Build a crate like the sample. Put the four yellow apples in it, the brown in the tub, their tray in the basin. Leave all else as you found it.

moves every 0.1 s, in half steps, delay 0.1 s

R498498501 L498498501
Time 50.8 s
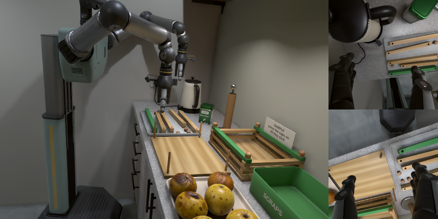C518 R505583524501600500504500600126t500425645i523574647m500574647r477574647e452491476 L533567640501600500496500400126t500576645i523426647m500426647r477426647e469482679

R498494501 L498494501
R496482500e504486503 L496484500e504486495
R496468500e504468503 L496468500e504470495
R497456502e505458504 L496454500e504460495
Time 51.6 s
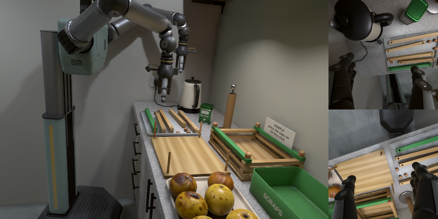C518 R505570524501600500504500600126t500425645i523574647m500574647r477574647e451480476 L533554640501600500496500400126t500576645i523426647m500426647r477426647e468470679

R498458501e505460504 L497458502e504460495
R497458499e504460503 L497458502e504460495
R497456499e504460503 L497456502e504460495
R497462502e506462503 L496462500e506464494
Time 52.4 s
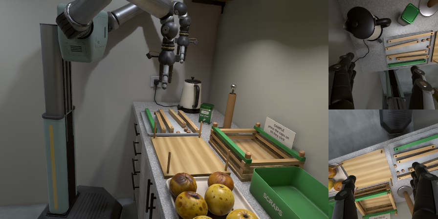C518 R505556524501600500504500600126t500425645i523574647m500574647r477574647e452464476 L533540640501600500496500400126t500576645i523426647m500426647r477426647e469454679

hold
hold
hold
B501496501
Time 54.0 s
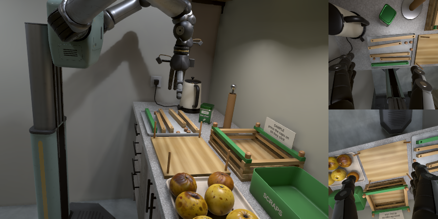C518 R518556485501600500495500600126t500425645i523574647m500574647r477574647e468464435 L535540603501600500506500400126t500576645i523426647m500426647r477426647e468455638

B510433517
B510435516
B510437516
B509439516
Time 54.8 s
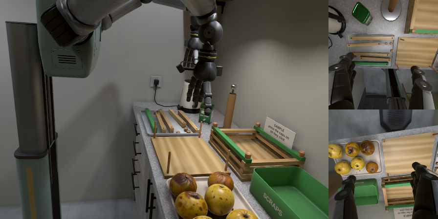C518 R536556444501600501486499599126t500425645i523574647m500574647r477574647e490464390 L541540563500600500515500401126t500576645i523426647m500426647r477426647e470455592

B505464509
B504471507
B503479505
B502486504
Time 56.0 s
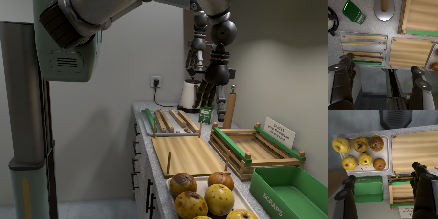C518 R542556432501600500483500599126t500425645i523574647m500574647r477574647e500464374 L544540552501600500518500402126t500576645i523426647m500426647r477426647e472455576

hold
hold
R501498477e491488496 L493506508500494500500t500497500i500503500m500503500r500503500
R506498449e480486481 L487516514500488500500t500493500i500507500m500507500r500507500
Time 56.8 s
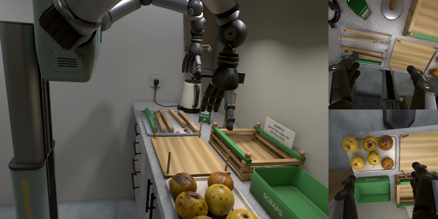C518 R544556416501600501483499598126t500425645i523574647m500574647r477574647e493461368 L540547557500600500533500405110t500565645i523438647m500438647r477438647e471458581

R514498414 L477542533501472502500t500494500i500511500m500511500r500511500
R513498413e478500478 L478542535502472499500t500494500i500511500m500511500r500511500
R511498414e480494484 L476542534503472501500t500494500i500511500m500511500r500511500
R511496418 L476540534501474502500t500493499i500511500m500511500r500511500
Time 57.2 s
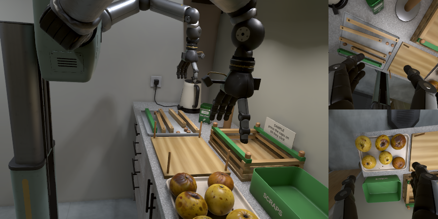C518 R548556397500600501483499598126t500425645i523574647m500574647r477574647e487462360 L536556565499600501552501415090t500558646i523450647m500450647r477450647e469464587

R510498428 L476540534500474500500t500492499i500511500m500511500r500511500
R506498446 L477542533500472500500t500491500i500512500m500512500r500512500
R502498471 L480540534501472502500t500490500i500512500m500512500r500512500
L478542535501474502500t500489500i500512500m500512500r500512500
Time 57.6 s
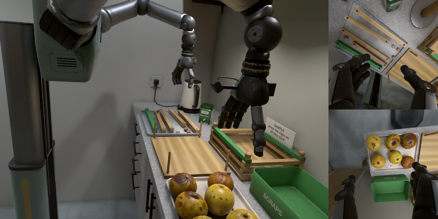C518 R550556382501600501483499598126t500425645i523574647m500574647r477574647e483462356 L532566572498600501569502427069t500550645i523463647m500463647r477463647e466469594

R498498501 L478542535500474500500t500490500i500505500m500505500r500505500
L477542533500472500500t500490500i500506500m500506500r500506500
L476540534501472502500t500490500i500504500m500504500r500504500
L476540534501474502500t500489500
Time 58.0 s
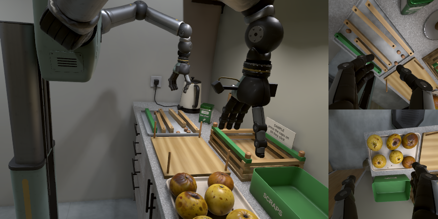C518 R551556382501600500483500598126t500425645i523574647m500574647r477574647e483463356 L528574578497600501581503441052t500540645i523471647m500471647r477471647e464475598

L477542533503472501500t500498500
L479542532502472499500t500493498i500505499m500505499r500505499
L479540532500474500500t500498500i500501500m500501500r500501500
L478540535501474502500t500494500e491540517
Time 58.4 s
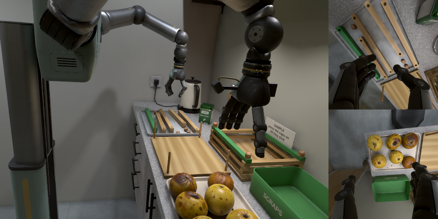C518 R550556382501600500483500598126t500425645i523574647m500574647r477574647e483463356 L523585587496600501592504461038t500532645i523476647m500476647r477476647e461481603

L478542535501472502500t500498500i500499500m500499500r500499500e490538515
L477542533500472500500t500490498i500504499m500504499r500504499
L477540533500474500500t500498500i500499500m500499500r500499500
L479538532503474501500
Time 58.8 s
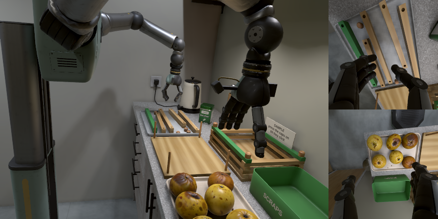C518 R550556382501600500483500598126t500425645i523574647m500574647r477574647e483463356 L519594594495600500598505481032t500526644i523477646m500477646r477477646e457489606

L479540532503472501500e491534509
L479540532500472500500e488538511
L477542533500474500500
L477542533501476502500
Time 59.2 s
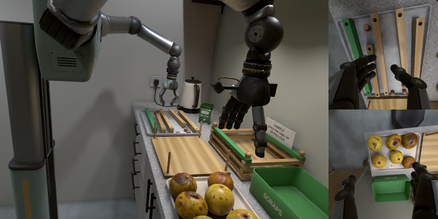C518 R551556382501600500483500599126t500425645i523574647m500574647r477574647e483462356 L514603602494600499600506502034t500526645i523475647m500475647r477475647e454495609

L478540531501478502500
L481536527500482500500
L483534523502488499500
L486532519502494499500
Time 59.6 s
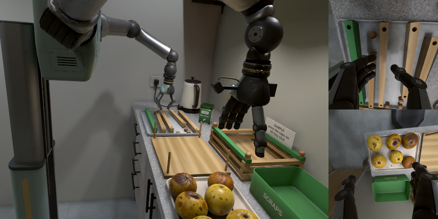C518 R550556382501600500483500598126t500425645i523574647m500574647r477574647e483462356 L511611608493600499598507516034t500526645i523475647m500475647r477475647e452500610

L491524512
L494514506500498500500
hold
hold
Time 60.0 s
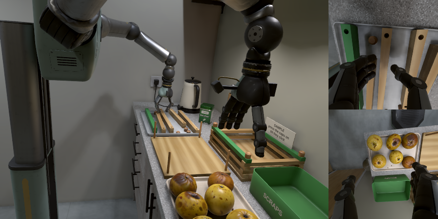C518 R550556382501600500483500599126t500425645i523574647m500574647r477574647e483462356 L509617611493600499598507520034t500526645i523475647m500475647r477475647e452503610

hold
R497498499
hold
hold
L497498499
R495496498
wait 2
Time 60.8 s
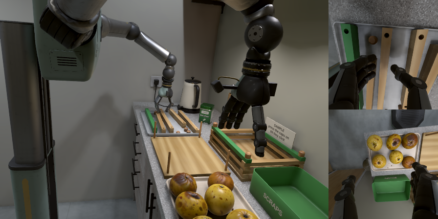C518 R550556382501600500483500598126t500425645i523574647m500574647r477574647e483462356 L509617611493600499598507519034t500526645i523475647m500475647r477475647e452503610

hold
L497498499
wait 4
L500502500t500497500i500504500m500504500r500504500
L500506500t500495500i500505500m500505500r500505500
L500508500i500505500m500505500r500505500
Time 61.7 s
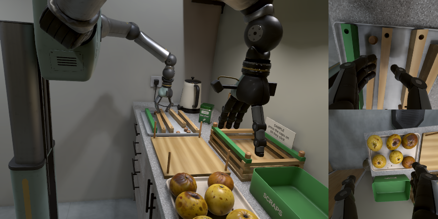C518 R550556382501600500483500598126t500425645i523574647m500574647r477574647e483462356 L509617611493600499598507519033t500526645i523476647m500476647r477476647e452503610

L500506500t500495500i500504500m500504500r500504500
L499506498t500494498i500503499m500503499r500503499
L497504499t500499500i500501500m500501500r500501500
L496504500t500496499i500502499m500502499r500502499
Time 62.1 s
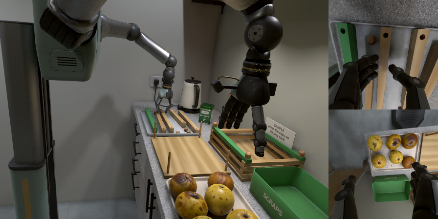C518 R550556382501600500483500598126t500425645i523574647m500574647r477574647e483462356 L509619611493600499598507519022t500521645i523481647m500481647r477481647e453504610

Lt500492498i500505499m500505499r500505499
L497502499t500499500i500501500m500501500r500501500
Lt500502501i500499501m500499501r500499501
hold
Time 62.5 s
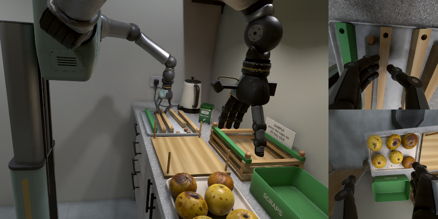C518 R550556382501600500483500598126t500425645i523574647m500574647r477574647e483462356 L509620611493600499598507519016t500517644i523483646m500483646r477483646e453505610

Lt500504502m500498501
Lt500503501
Lt500501500
Lt500502500i500498500m500496500r500497500
L496498500499502498500t500504500i500495500m500495500r500495500
L496500500
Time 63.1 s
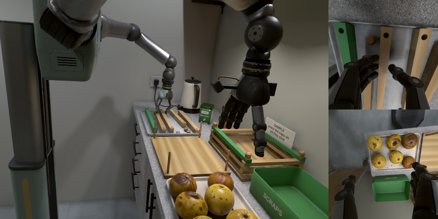C518 R550556382501600500483500598126t500425645i523574647m500574647r477574647e483462356 L509620611493600499598507519022t500521645i523481647m500481647r477481647e453505610

L496500500
L496498500
L493498499
hold
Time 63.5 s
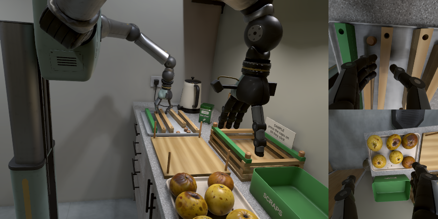C518 R550556382501600500483500598126t500425645i523574647m500574647r477574647e483462356 L509620611494600499598506518030t500524645i523477647m500477647r477477647e452505610

hold
hold
hold
L499500498t500498500i500502500m500502500r500502500
L501502497503498501500
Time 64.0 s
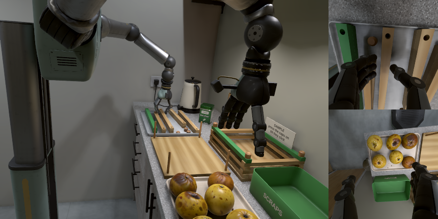C518 R550556382501600500483500599126t500425645i523574647m500574647r477574647e483462356 L508620611494600499598506519030t500525645i523477647m500477647r477477647e452505610

L502502499
L502504499
L500506500
L500504500
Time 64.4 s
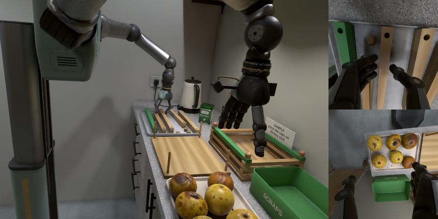C518 R550556382501600500483500598126t500425645i523574647m500574647r477574647e483462356 L509622611493600500598507519027t500523645i523479647m500479647r477479647e453505610

hold
L497500499
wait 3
L497498499497500499500t500495500i500504500m500504500r500504500
Lt500494500i500506500m500505500r500505500
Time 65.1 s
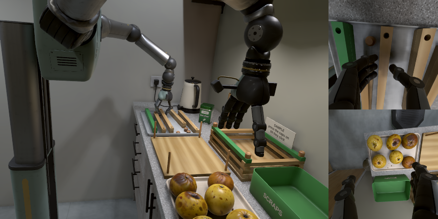C518 R550556382501600500483500598126t500425645i523574647m500574647r477574647e483462356 L509622611493600500598507519027t500523645i523479647m500479647r477479647e454506609

Lt500494500m500505500r500505500
Lt500494500i500506500m500506500r500505500
Lt500494498i500503499m500503499r500503499
L497500499t500484493i500508497m500507497r500507497
Lt500475488i500512495m500512495r500512495
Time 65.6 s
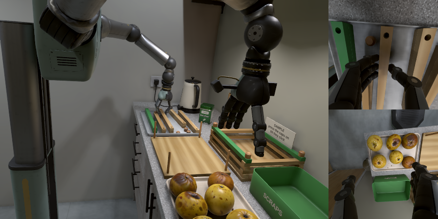C518 R550556382501600500483500599126t500425645i523574647m500574647r477574647e483462356 L509622611494600499598507519019t500519646i523483647m500483647r477483647e453506609

Lt500473486i500514494m500514494r500514494
L497496499i500515494r500515494
L496480497m500514495
L497458495503500501500r500514495
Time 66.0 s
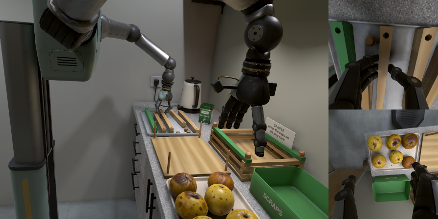C518 R550556382501600500483500599126t500425645i523574647m500574647r477574647e483462356 L509622611493600499598507519016t500517645i523484647m500484646r477484646e453506609

L500430491
L500410484
L499406466e487458505
L495414446e490462503
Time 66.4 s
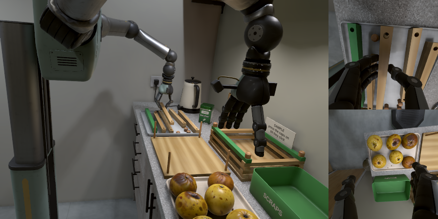C518 R550556382501600500483500598126t500425645i523574647m500574647r477574647e483462356 L509609609493600500598506520016t500517645i523484647m500484646r477483647e449500612

L495440425498500501500e503476496
L497464408e517482490
L494486398
L496494395
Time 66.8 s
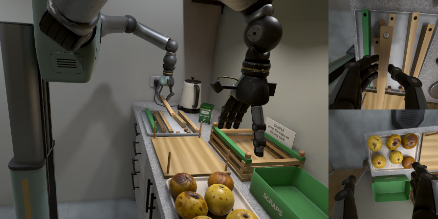C518 R550556382501600500483500598126t500425645i523574647m500574647r477574647e482463356 L509596596494600500598506520016t500517645i523484647m500483646r477483647e448494612

L494500396
L494498396497500499500
L494498396
L493498396
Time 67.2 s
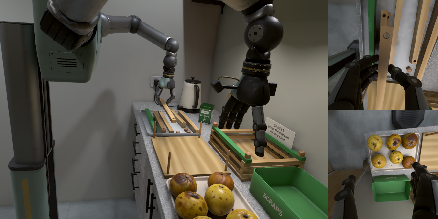C518 R550556382501600500483500598126t500425645i523574647m500574647r477574647e483463356 L508595571494600499598507520016t500517645i523484647m500483646r477483647e456494608

L493500394e558498461
L495500397497500499500e558500456
L496498399e558504452
L494498396e561506445
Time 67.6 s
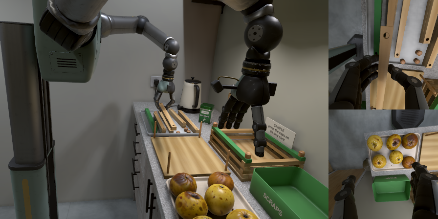C518 R550556382501600500483500598126t500425645i523574647m500574647r477574647e482463356 L507595548494600499598506520016t500517645i523484647m500483646r477483647e468494600

L494500398e559506442
L494502400e557504438
L494504403
L494506412497500499500
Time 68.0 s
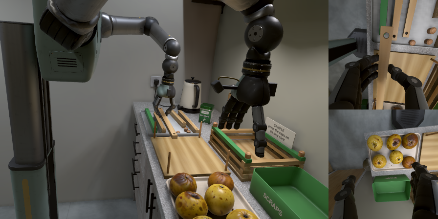C518 R550556382501600500483500599126t500425645i523574647m500574647r477574647e483462356 L507596525494600498598506520016t500517645i523484647m500483646r477483647e481495586

L495510429
L496514447
L497512470
L497506486
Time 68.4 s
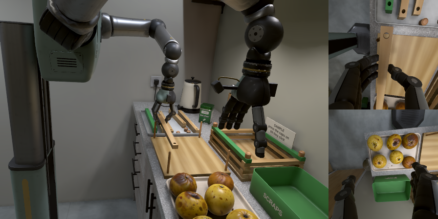C518 R550556382501600500483500599126t500425645i523574647m500574647r477574647e483462356 L506598508494600498598506520016t500517645i523484647m500483646r477483647e489498574

L497502495
hold
hold
hold
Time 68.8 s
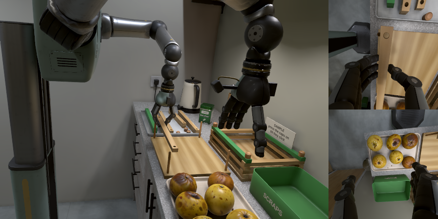C518 R550556382501600500483500598126t500425645i523574647m500574647r477574647e483462356 L506599506494600497598506520016t500517645i523484647m500483646r477483647e490499572

hold
hold
L497498504
hold
L497498504
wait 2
